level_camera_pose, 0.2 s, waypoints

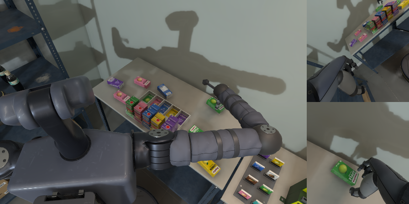R 373 817 663, -1 100 1, 75 0 66, 37, tips 15 11 124, 15 83 125, 7 43 74, -10 40 66, -21 39 60. L -570 696 528, 0 100 0, -69 0 -73, 37, tips 15 -11 124, 15 -83 125, 6 -43 74, -10 -40 66, -22 -39 59. Camera 877, -1 77 64, 100 1 0
R593704416499600501575500566037t500500500i500500500m500500500r500500500l500500500 L357674382500600500431500427037t500500500i500500500m500500500r500500500l500500500

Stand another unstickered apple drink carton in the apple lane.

R595709417500600500578500562037r500501500 Lm500499500r500499499l500500499
